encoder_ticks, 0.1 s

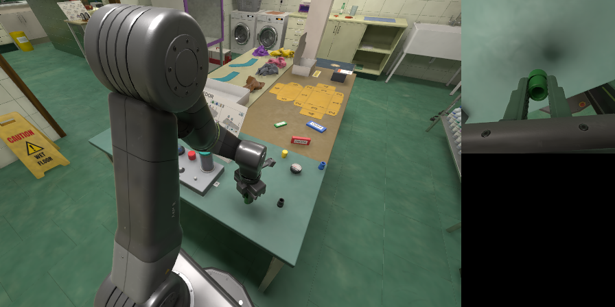R joints 81 33 106 -1 41 24, 56 -396 92, -1 0 -100, -97 25 1, 21. Torso joints 472. Base. Head -52 45. Camera -121 -66 696, 43 -56 -71, -79 -62 0
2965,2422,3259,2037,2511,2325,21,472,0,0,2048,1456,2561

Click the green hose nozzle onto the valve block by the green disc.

2880,2404,3256,2049,2532,2346,0,472,0,0,2048,1456,2561
